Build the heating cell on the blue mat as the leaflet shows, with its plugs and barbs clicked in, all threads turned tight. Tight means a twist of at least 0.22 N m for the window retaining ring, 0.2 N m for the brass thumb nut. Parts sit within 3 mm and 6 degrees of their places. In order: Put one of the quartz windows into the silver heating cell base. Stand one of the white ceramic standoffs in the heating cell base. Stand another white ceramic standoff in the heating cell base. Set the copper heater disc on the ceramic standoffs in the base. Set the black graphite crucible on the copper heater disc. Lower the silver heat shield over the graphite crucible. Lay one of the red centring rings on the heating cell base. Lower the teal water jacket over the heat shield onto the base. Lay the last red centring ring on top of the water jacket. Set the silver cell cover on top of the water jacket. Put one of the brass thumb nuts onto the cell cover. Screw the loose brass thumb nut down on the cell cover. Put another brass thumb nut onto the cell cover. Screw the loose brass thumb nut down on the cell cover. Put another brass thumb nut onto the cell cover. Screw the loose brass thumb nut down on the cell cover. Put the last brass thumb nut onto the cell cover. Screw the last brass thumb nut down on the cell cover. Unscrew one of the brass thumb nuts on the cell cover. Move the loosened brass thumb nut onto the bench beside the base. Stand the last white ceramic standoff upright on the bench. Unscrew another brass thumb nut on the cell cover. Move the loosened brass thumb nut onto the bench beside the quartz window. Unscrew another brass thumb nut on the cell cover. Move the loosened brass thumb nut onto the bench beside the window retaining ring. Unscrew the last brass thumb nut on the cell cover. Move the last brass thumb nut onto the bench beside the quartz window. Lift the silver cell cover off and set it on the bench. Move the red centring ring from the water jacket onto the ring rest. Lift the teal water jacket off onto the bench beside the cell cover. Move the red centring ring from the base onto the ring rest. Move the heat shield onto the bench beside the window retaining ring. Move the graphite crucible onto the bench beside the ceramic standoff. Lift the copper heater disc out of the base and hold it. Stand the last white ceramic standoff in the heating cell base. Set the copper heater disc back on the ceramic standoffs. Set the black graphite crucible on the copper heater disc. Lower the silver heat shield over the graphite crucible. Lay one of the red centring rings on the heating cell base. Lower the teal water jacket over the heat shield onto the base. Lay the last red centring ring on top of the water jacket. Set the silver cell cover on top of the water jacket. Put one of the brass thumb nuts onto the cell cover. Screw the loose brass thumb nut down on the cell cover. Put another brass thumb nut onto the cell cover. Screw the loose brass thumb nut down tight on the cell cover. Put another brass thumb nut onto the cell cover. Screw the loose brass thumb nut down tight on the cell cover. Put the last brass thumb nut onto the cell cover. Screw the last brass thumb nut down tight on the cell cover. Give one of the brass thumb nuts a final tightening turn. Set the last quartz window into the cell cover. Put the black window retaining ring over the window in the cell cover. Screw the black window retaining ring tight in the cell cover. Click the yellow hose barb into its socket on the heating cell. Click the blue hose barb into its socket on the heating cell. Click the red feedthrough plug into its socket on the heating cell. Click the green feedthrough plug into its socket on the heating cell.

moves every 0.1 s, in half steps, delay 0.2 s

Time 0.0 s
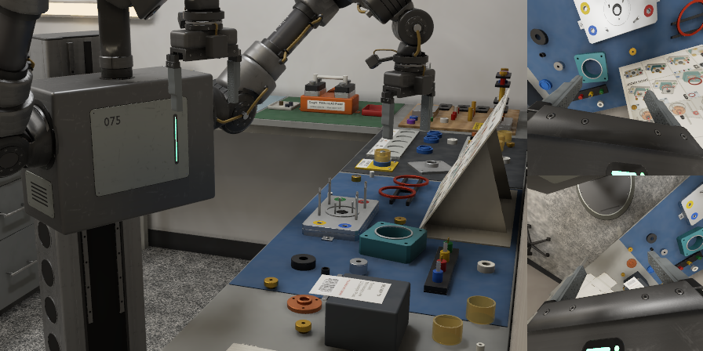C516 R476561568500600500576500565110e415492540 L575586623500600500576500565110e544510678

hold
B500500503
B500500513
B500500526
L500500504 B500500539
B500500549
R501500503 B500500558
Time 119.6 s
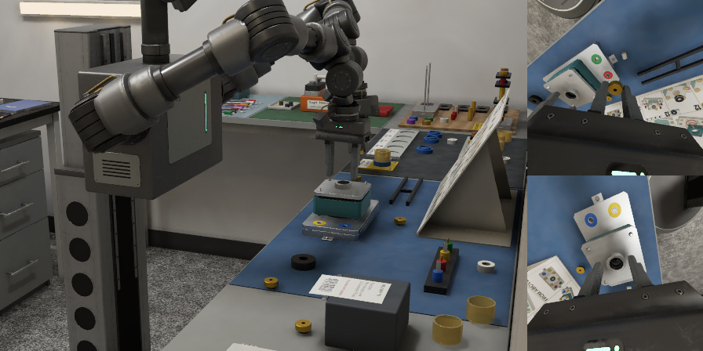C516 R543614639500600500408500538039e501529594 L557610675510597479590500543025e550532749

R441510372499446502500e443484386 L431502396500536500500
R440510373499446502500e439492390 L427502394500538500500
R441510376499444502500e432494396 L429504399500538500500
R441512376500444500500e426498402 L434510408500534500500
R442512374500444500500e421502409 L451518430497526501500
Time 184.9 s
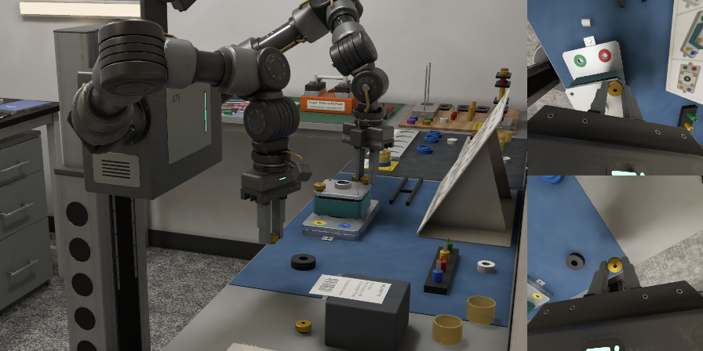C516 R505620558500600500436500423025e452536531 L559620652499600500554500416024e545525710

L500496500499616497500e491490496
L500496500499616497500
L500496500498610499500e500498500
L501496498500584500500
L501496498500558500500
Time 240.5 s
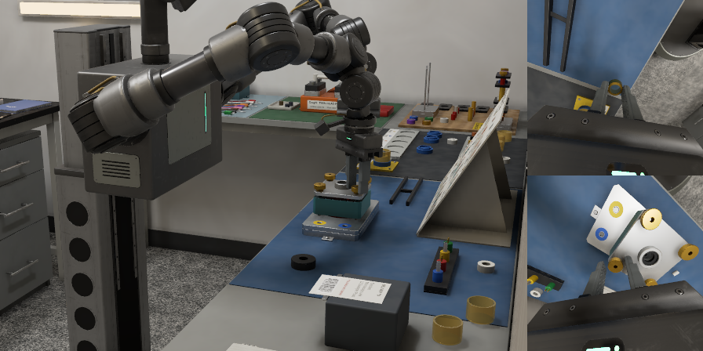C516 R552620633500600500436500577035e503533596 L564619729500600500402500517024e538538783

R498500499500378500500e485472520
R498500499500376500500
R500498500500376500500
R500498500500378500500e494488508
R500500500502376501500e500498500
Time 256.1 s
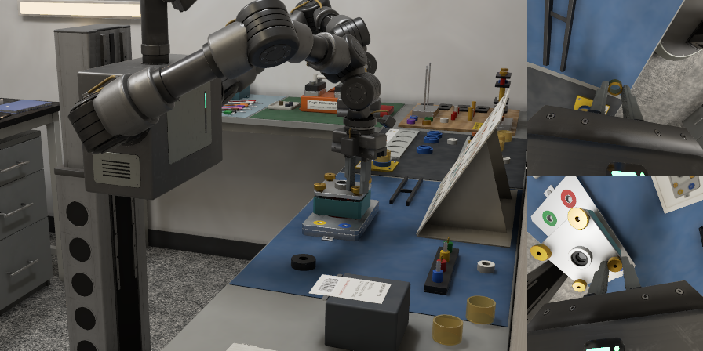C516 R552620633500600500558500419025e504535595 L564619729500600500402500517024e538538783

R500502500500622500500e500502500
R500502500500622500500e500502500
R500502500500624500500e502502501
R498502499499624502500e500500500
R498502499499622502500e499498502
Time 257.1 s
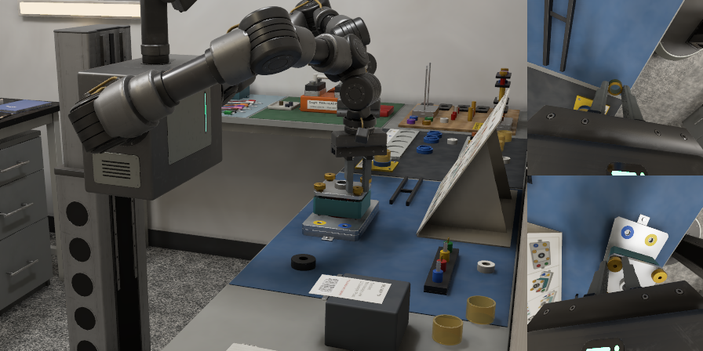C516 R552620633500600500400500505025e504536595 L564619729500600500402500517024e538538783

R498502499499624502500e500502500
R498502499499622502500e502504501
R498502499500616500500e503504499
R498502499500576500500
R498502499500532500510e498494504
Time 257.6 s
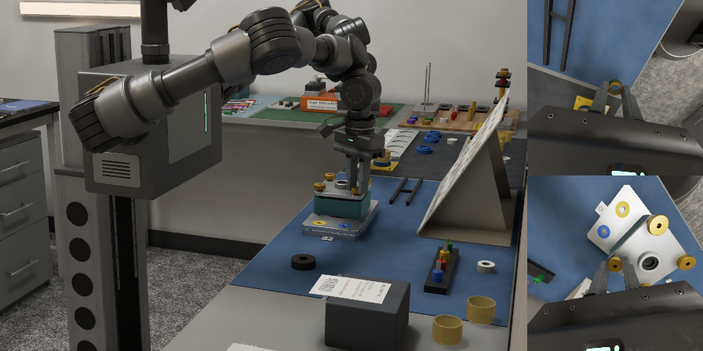C516 R552620633500600500460500592025e505536594 L564619729500600500402500517024e538538783

hold
R498500499500488500500
R500498500500446500500
R500498500500404500500
R499500502500382500500e489474517
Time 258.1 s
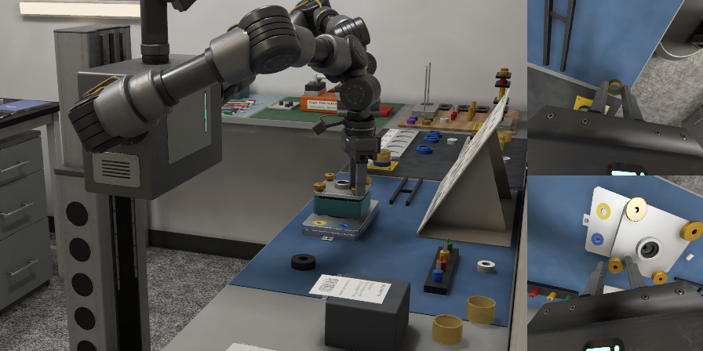C516 R552621632500600500476500597035e504534595 L564619729500600500402500517024e538538783

R500500500500378500500
R500500500500376500500
R498498499500378500500e485472520
R500498500500378500500
R498498499502378501500e494486510
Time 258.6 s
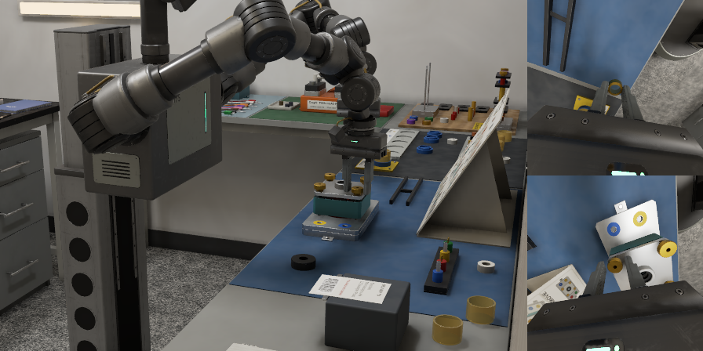C516 R552621633500600500403500525035e501528600 L564619729500600500402500517024e538538783

R500500500502376501500e500498500
R501502498501378498500e501500498
R500502500501378498500e499500497
R498498499500376500500e499498502
R500498500500378500500e499500502
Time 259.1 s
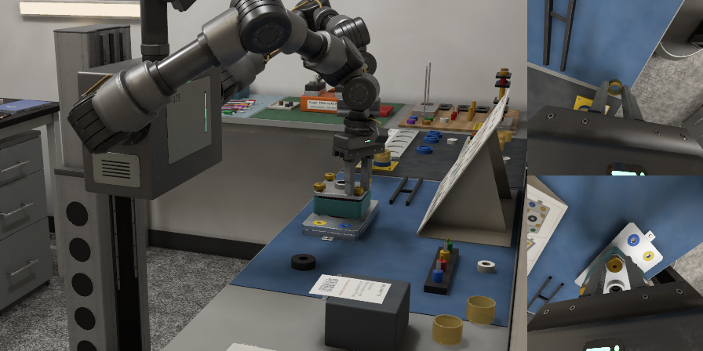C516 R552621632500600500435500424035e500526601 L564619729500600500402500517024e538538783

R500500500500378500500e501502498
R500500500500376500500e501502498
R500500500500376500500e501500498
R500500500500378500500e498498499
R500500500502378501500e498498499
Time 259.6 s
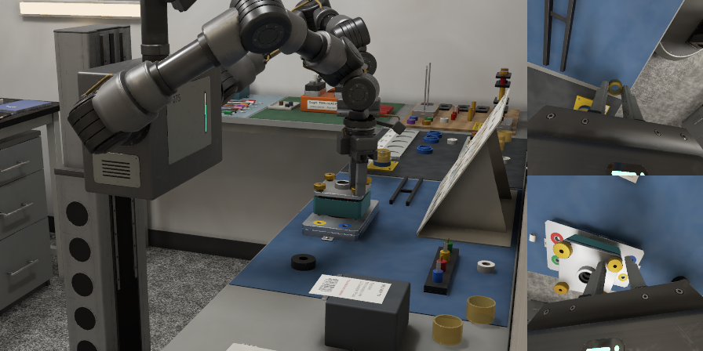C516 R552620633500600500540500408035e500526601 L564619729500600500402500517024e538538783

R498500499502378501500e499502497
R500500500500376500500e498500499
R500500500501376498500e500498500
R500498500500378500500e500498500
R498500499500378500500
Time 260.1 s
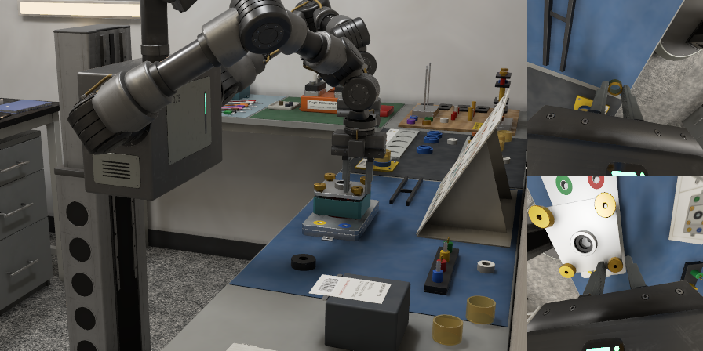C516 R552621633500600500600500496035e500526601 L564619729500600500402500517024e538538783

R500500500500386500487
R500498500500424500500
R500498500500468500500
R498500499500492500500
hold
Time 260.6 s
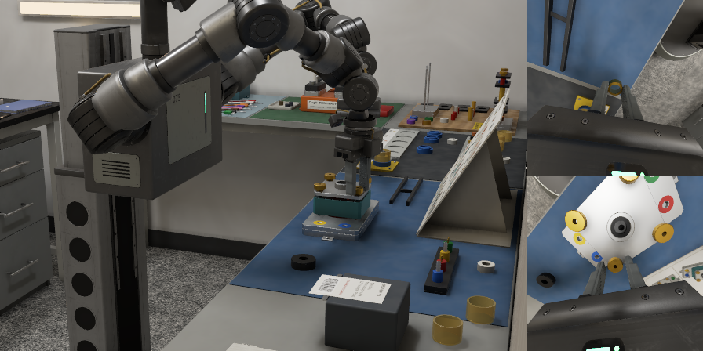C516 R552620633500600500566500575026e499523604 L564619729500600500402500517024e538538783

hold
R498500499500500500495
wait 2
R498500499500548500490
R498500499500594500500
R498500499500614500500
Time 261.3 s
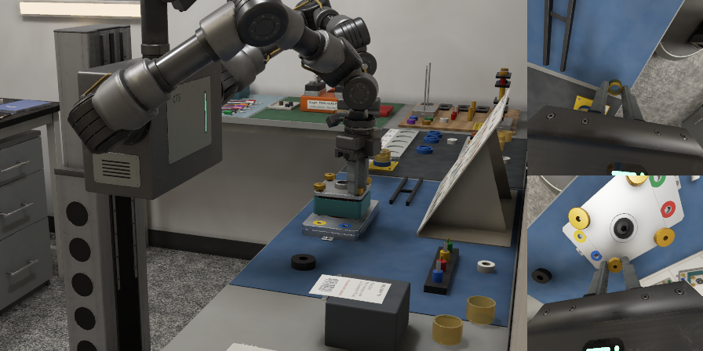C516 R552620633500600500574500568025e499524603 L564619729500600500402500517024e538538783

R498500499500618500500
R498500499500618500500
R498500499500616500500
R498500499500618500500
R498500499500618500500
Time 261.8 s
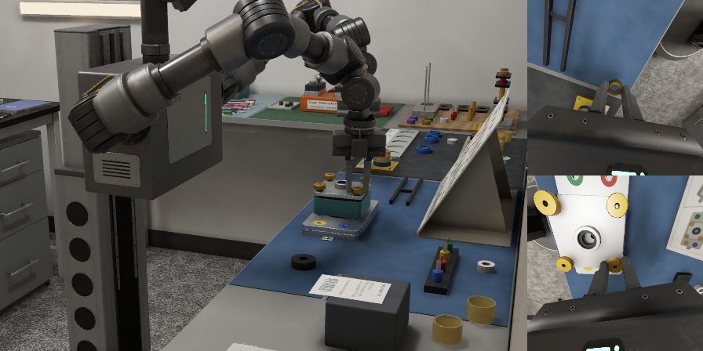C516 R552620633500600500595500470025e502530598 L564619729500600500402500517024e538538783

R498500499500618500500
R498500499500616500500e507520488
R498500499500614500500e503510493
R498500499500616500500e500502496
R498500499500618500500e501502498
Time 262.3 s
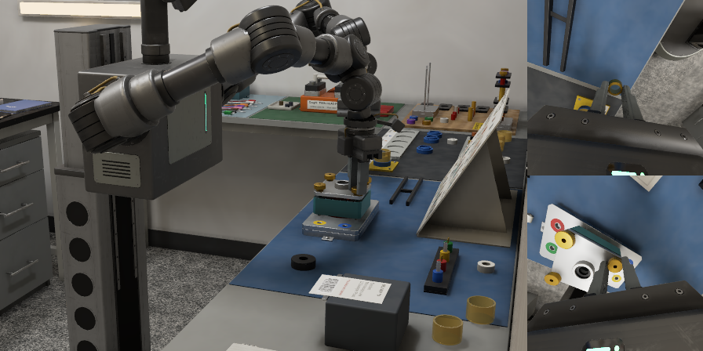C516 R552620633500600500521500402025e504536595 L564619729500600500402500517024e538538783

R498500499500612500500e498498499
R498500499500586500500
R498500499500556500500
R498500499500542500500e500500500
R498500499500540500500e496490505
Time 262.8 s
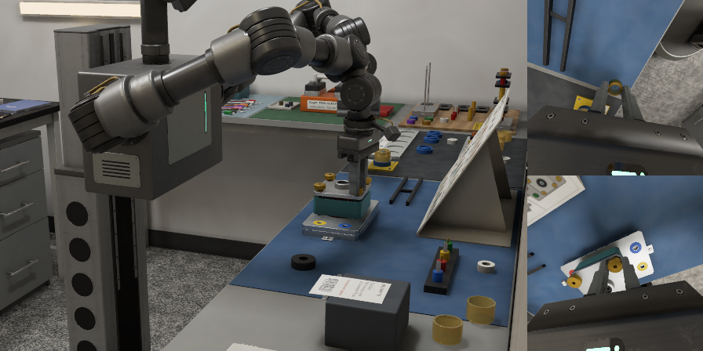C516 R552621633500600500440500420025e505536594 L564619729500600500402500517024e538538783

R498500499500540500500
R498500499500540500500
R498500499500538500500
R498500499500538500500e499498502
R498500499500540500500e498490506
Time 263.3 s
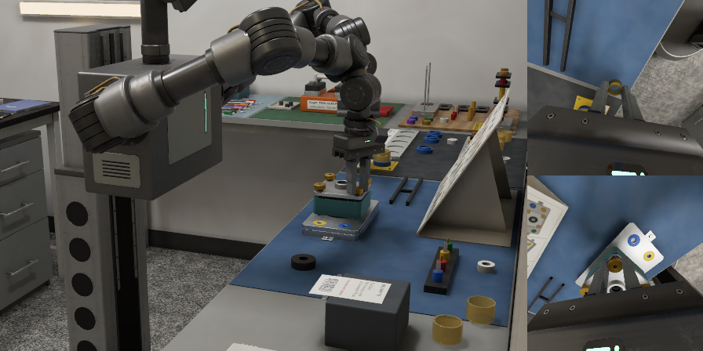C516 R552621633500600500415500447025e505536594 L564619729500600500402500517024e538538783

R498500499500540500500
R498500499500540500500
R498500499500540500500
R498500499500540500500e498496504
R498500499500538500500
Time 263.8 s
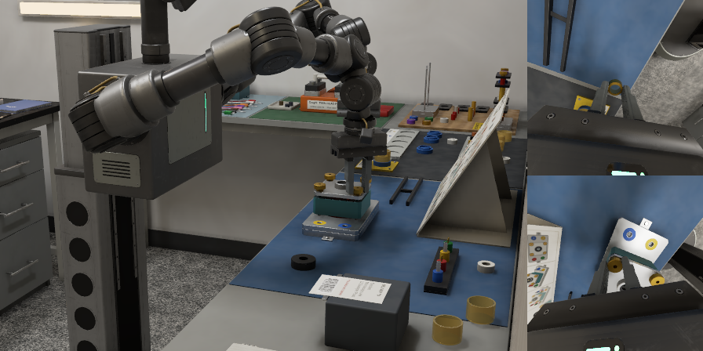C516 R552621633500600500402500480025e505536594 L564619729500600500402500517024e538538783

R497500501500528500500
R498500499501520503500
R498500499501516503500
R498498499500514500500
R498498499500512500500
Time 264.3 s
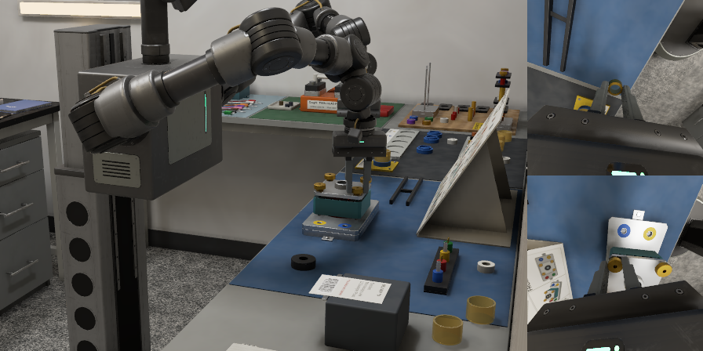C516 R552621633500600500400500504024e505536594 L564619729500600500402500517024e538538783

R498498499500514500500
R498498499500514500500
R498498499500514500500e498496504
R498498499500514500500
R498498499500516500500e498492506
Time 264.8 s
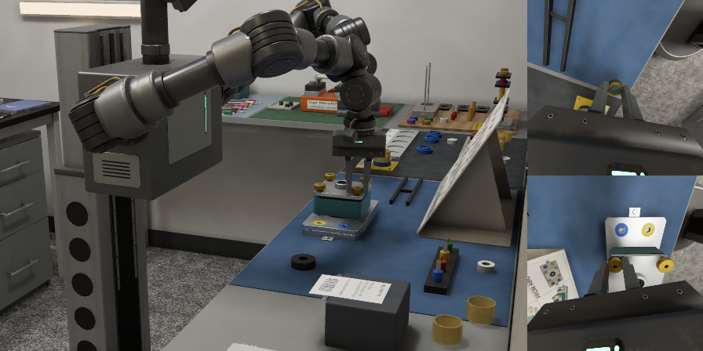C516 R552621633500600500401500515024e505537594 L564619729500600500402500517024e538538783

R498500499500516500500
R498500499500498500500
hold
hold
hold
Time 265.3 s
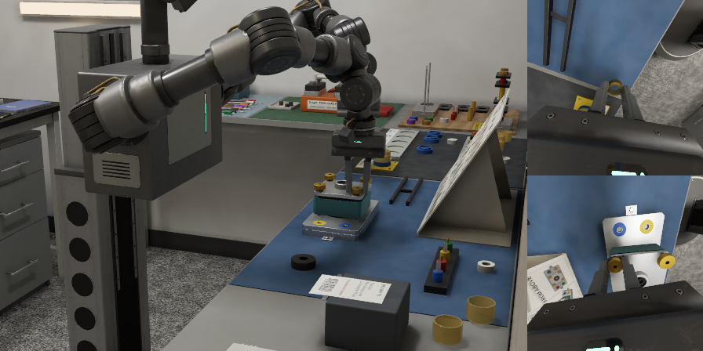C516 R552621633500600500402500520024e504536594 L564619729500600500402500517024e538538783

hold
R498500499500512500500
R498500499500522500500
R498500499500518500500
hold
R498500499500504500500
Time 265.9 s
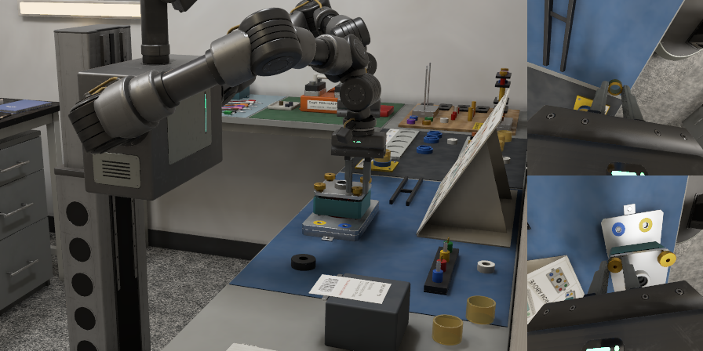C516 R552621632500600500404500529024e504536594 L564619729500600500402500517024e538538783

hold
hold
R498500499500502500511
hold
hold
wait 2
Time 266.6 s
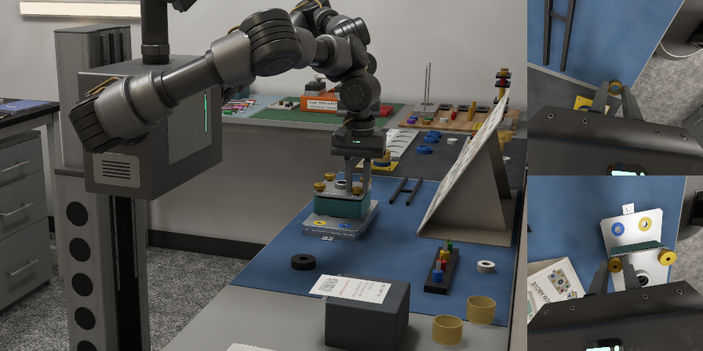C516 R552621632500600500405500530034e504537594 L564619729500600500402500517024e538538783

hold
R500486500500498500500
R496464498500496500500
R489454495500478500500e480462502
R479462489500448500500e474458494
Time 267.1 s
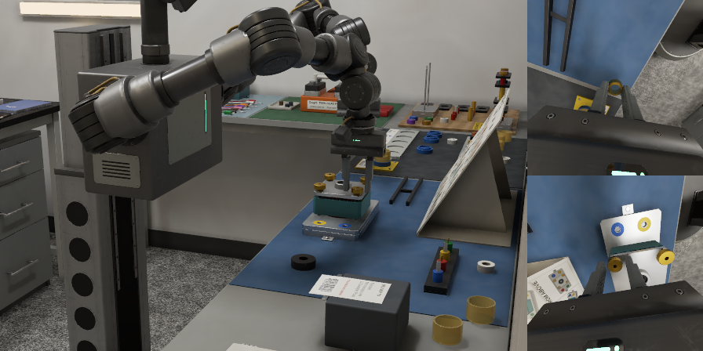C516 R552617632500600500404500529035e504534594 L564619729500600500402500517024e538538783

R470476483500424500500e473460482
R463488480500416500500
R459496483500414500500
R463498489500414500500
R469498496500414500500
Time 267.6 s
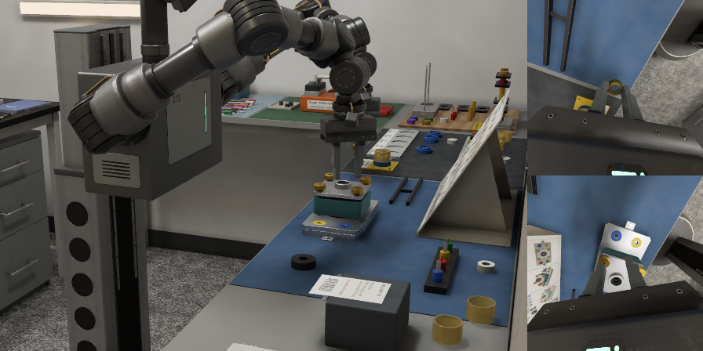C516 R544612629500600500406500466035e497525589 L564619729500600500402500517024e538538783

R475500503499414502500
R478500511499414502500e485476511
R480500518500414500500e486476518
R479500526500414500500e487478521
R479500535500414500500
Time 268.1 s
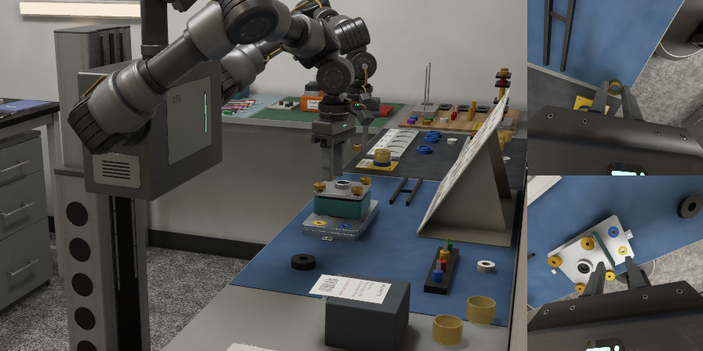C516 R537612630500600500458500409035e492519590 L564619729500600500402500517024e538538783

R483500536500418500500
R485500535502428501500
R489502526502444501500
R493504517500462500500
R494508508500478500500
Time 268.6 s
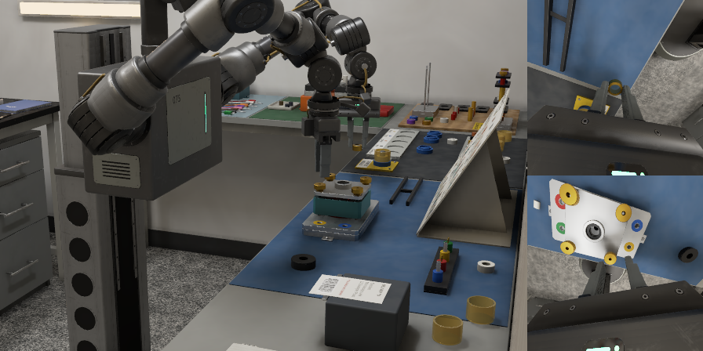C516 R533612639500600500525500403035e491516596 L564619729500600500402500517024e538538783

R498510504
R500508500
hold
hold
hold
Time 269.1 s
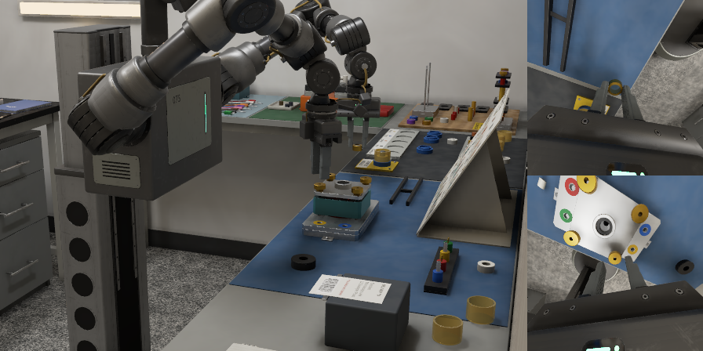C516 R533614640500600500534500406035e492516597 L564619729500600500402500517024e538538783

R500514500
R500530500
R500532500
R500522500501498498500
R500514500e503502503
R500510500
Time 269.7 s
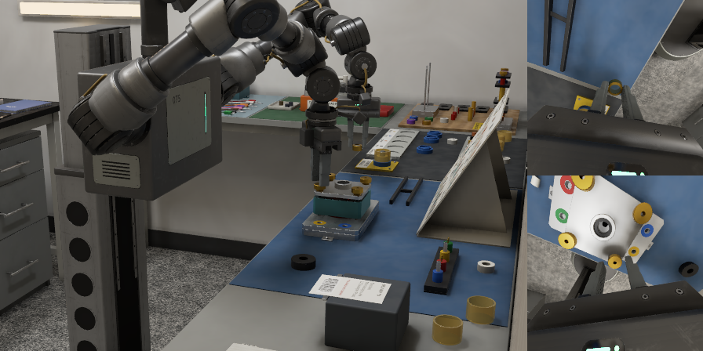C516 R533619640500600500534500406035e494520597 L564619729500600500402500517024e538538783

hold
hold
R500500500500500500482
hold
hold
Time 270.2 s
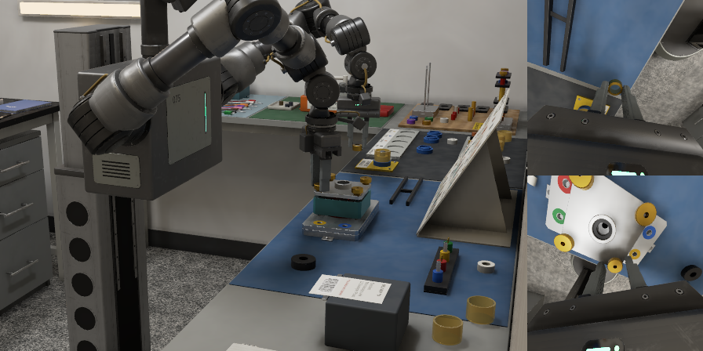C516 R533621640500600500535500406035e495520597 L564619729500600500402500517024e538538783

hold
R498498499500504500500
R498498499500518500500
R498498499500532500490
R498498499500538500500
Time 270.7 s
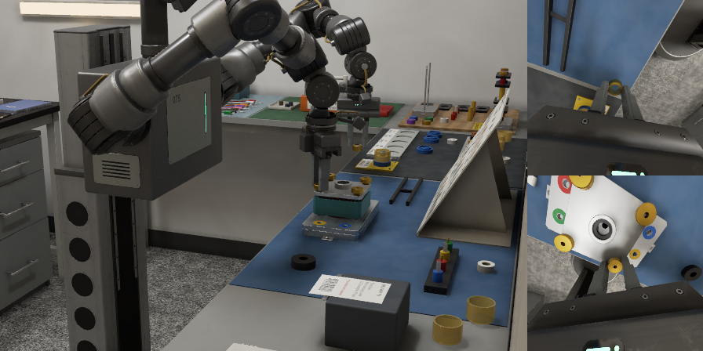C516 R533621640500600500532500405025e495520597 L564619729500600500402500517024e538538783

R498498499500540500500
R498498499500540500500
R498498499500540500500
R498498499500540500500
R498498499500540500500
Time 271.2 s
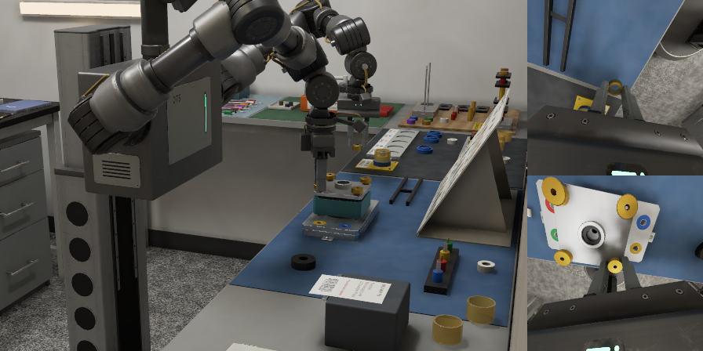C516 R533621640500600500498500400025e496522595 L564619729500600500402500517024e538538783

R498498499500540500500
R500498500500540500500
R500498500500540500500e501502498
R500498500500540500500
R500498500500540500500
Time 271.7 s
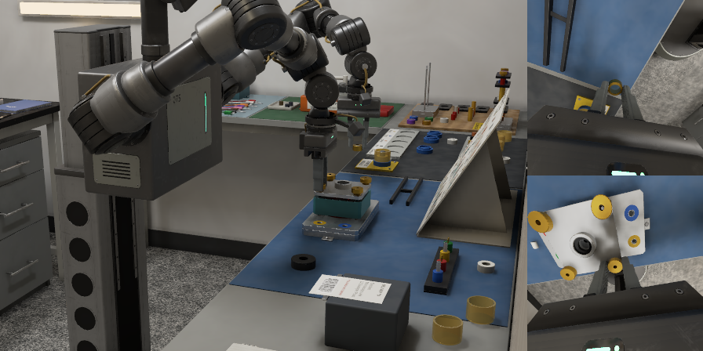C516 R533621640500600500462500408025e497524594 L564619729500600500402500517024e538538783

R500498500500540500500
R500498500500538500500
R500498500500540500500
R499498502500540500500
R499498502500540500500
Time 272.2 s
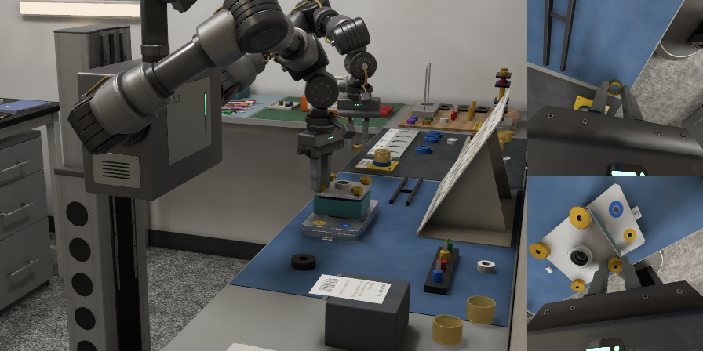C516 R533621640500600500431500427025e498526593 L564619729500600500402500517024e538538783

R499498502500540500500
R499498502500540500500e502502496
R499498502502540501500
R499498502502542501500
R500498500500544500500
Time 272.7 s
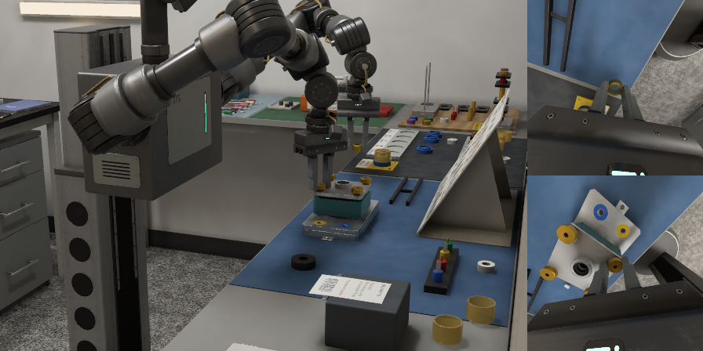C516 R533621640500600500410500456025e499527592 L564619729500600500402500517024e538538783

R500498500500542500500
R500498500500540500500
R500500500500540500500
R500500500500542500500e501502498
R500500500500542500500
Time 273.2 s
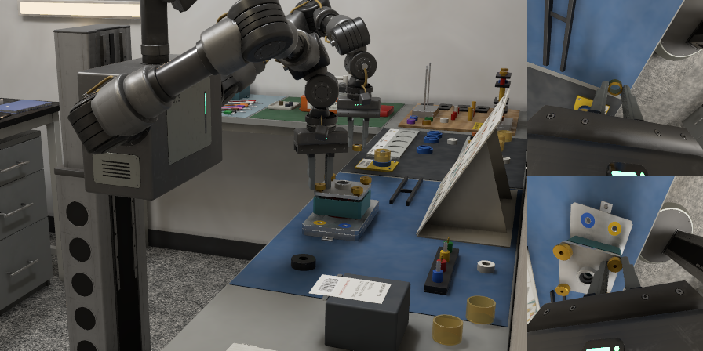C516 R533621640500600500400500491024e500530590 L564619729500600500402500517024e538538783

R500500500500542500500
R500500500500544500500
R500500500500544500500
R500500500500542500500
R500500500500530500500
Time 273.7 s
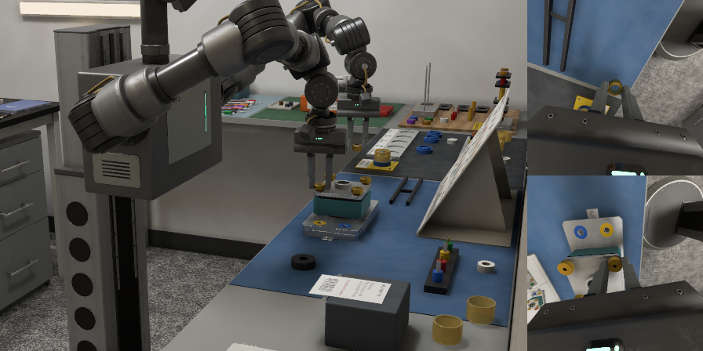C516 R533621640500600500404500528025e501531590 L564619729500600500402500517024e538538783

R501500498500520500500
R500500500500516500500
R500500500500514500500
R500500500500514500500
R500500500500516500500
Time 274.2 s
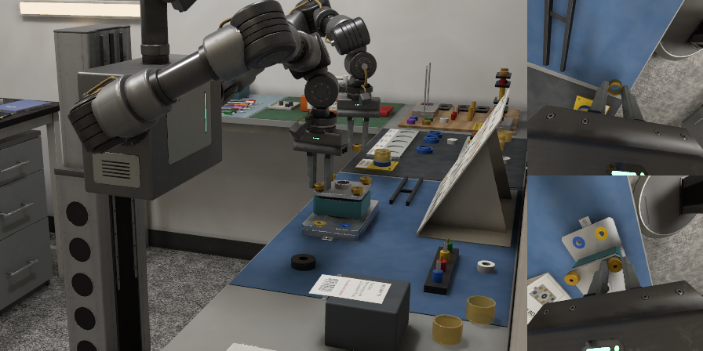C516 R533621640500600500413500549024e501533589 L564619729500600500402500517024e538538783

R500500500500524500500
R500500500500536500500
R499500497500542500500e501502498
R498500499500544500500
R500500500500542500500e494490504
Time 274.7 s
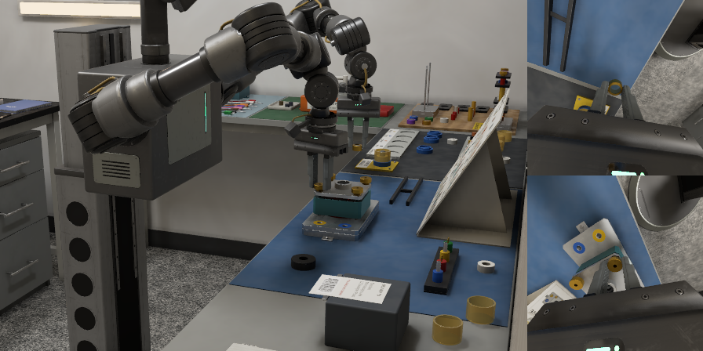C516 R533621640500600500425500566025e502534589 L564619729500600500402500517024e538538783

R500500500500542500500
R500500500500542500500e497494503
R500500500500542500500
R500500500500540500500
R500500500500538500500
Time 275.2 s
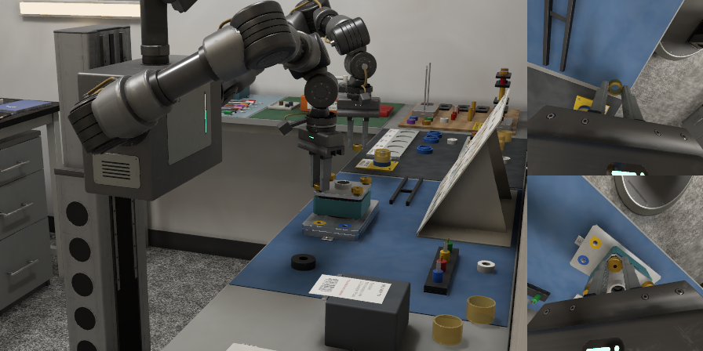C516 R533621640500600500454500589025e501532589 L564619729500600500402500517024e538538783

R500500500500528500500
hold
hold
R498500499500486500500 L500524500
R498500499500470500500 L500552500
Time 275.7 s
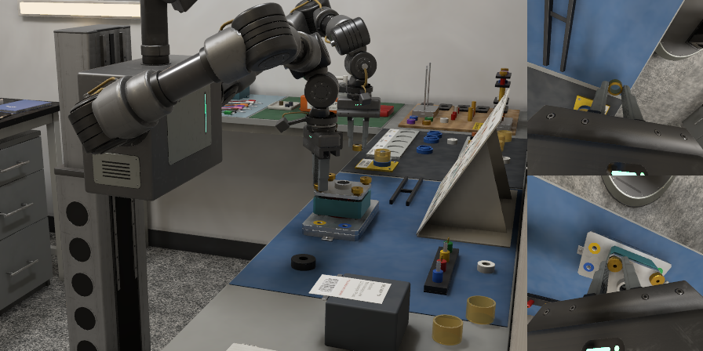C516 R533621640500600500474500596025e502534589 L564619729500600500402500517024e538538783

R500500500500460500500 L500576500
R500500500500458500500 L500582500
R500500500500458500500 L500568500
R500500500500458500500e495486507 L500546500e510518496
R498500499500456500500 L499526497
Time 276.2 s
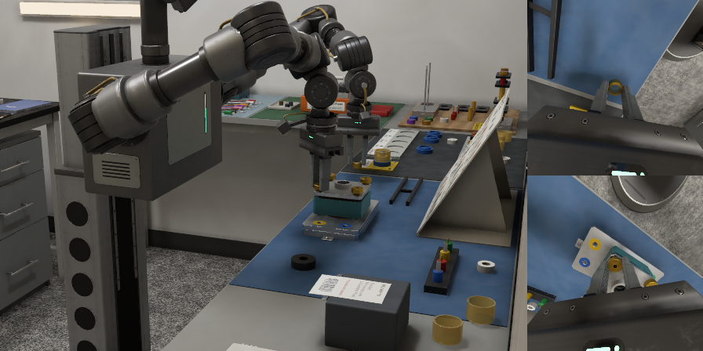C516 R533621640500600500449500586024e501533589 L564635729499600501402499517024e543547782

R498500499500456500500 L501514498
R500500500500458500500 L500506500
R500500500500460500500
R500500500500460500500
R500500500500462500500
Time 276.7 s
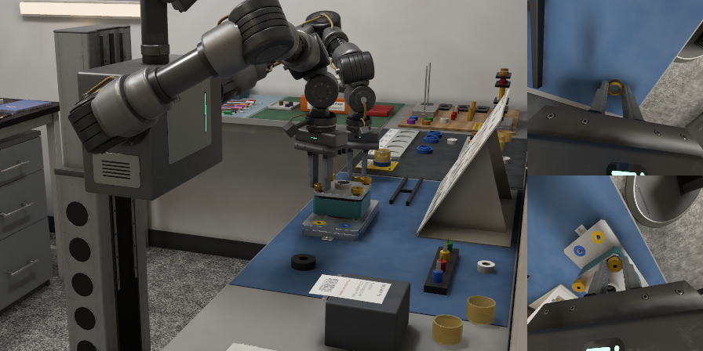C516 R533621640500600500421500561024e500530590 L564640729500600500402500517024e544548781

R500500500500476500500
R500500500500490500500 L500500500500500500510
L500500500500500500507
hold
hold
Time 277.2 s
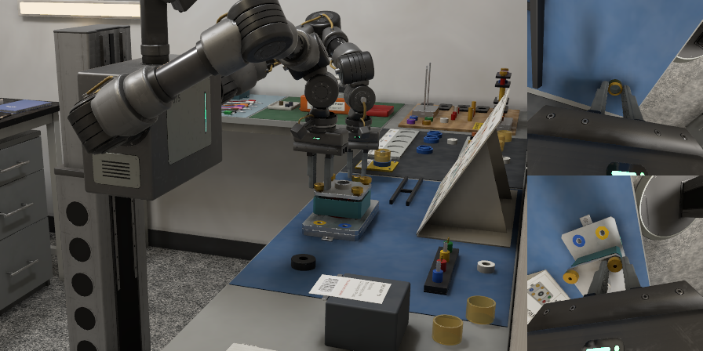C516 R533621640500600500409500542024e500529591 L564640729500600500402500517034e544548781

L500498500
L500488500
L500476500
L498472499
L498476499
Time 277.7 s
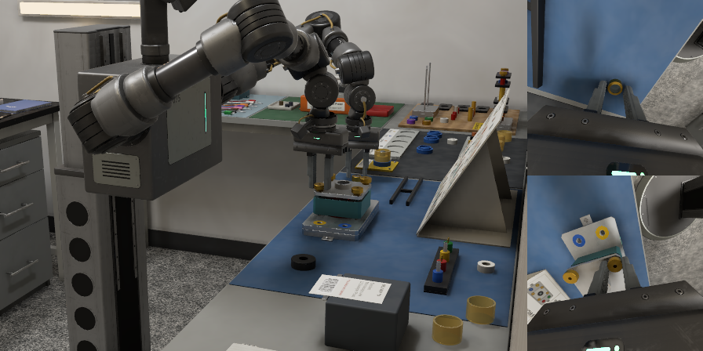C516 R533621640500600500409500542024e500529591 L564639729500600500402500517031e544547782

L500488500
hold
hold
hold
R500500500500454500506
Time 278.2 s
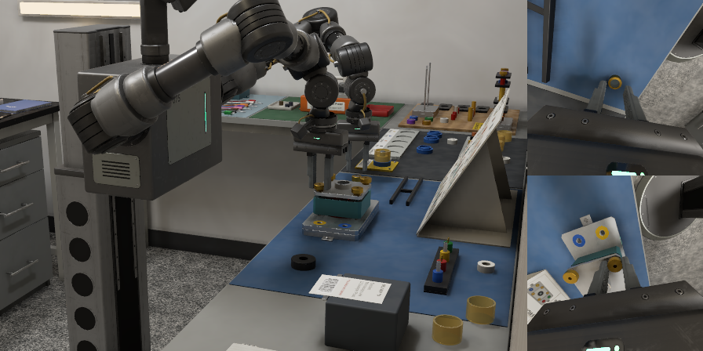C516 R533621640500600500409500542024e500529591 L564635729500600500402500517031e543546782

R500500500500406500500e488478512
R500498500500384500500
R500498500500384500500
R501498498500382500500
R501498498500380500500e487476516
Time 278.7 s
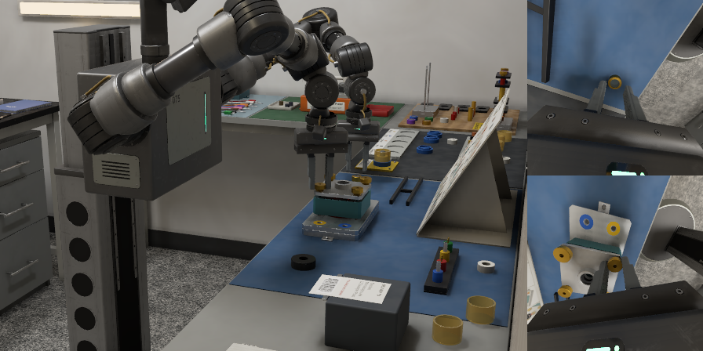C516 R532621640500600500405500469025e498525593 L564635729500600500402500517031e543546782

R501498498499382497500
R501498498499382497500
R500498500500382500500e488478519
R500498500500384500500
R500498500500384500500
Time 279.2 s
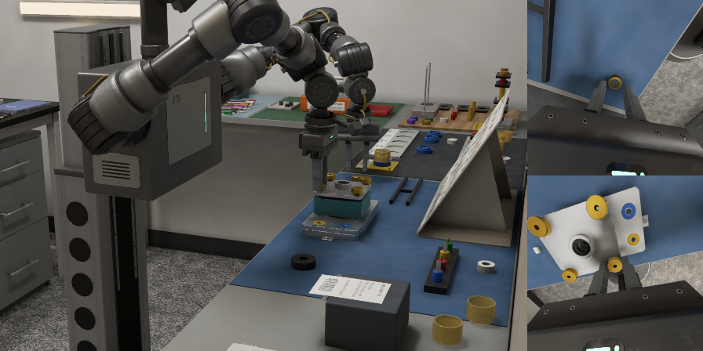C516 R532620640500600500483500401025e495520597 L564635729500600500402500517031e543546782

R500498500500382500500e486480523
R500498500500382500500
R500498500501382498500
R500498500501382498500e495494507 L500498500
R500498500500382500500e501502498
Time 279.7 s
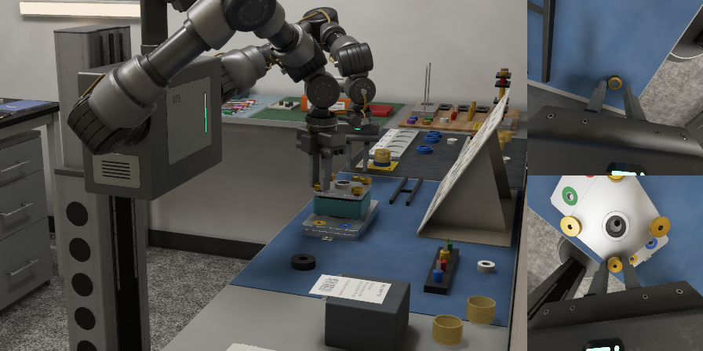C516 R532620640500600500578500437025e492515602 L564635729500600500402500517031e543546782

R500498500500382500500
R500498500500382500500e500500500
R500498500500382500500e501500498
R500498500500382500500e502502496
R500498500500382500500
